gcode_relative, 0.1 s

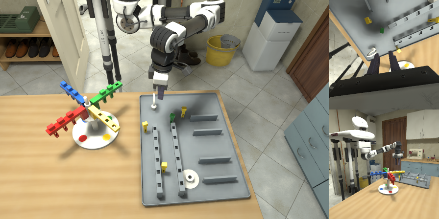R 620 108 189, 1 0 -100, 98 -20 1, 26. Base. Camera 1158 36 761, -62 11 -78, 10 99 5

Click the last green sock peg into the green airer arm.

G91 G1 X2.5 Y11.1 Z-8.7 A0.2 B0.0 C-4.3 S25.7
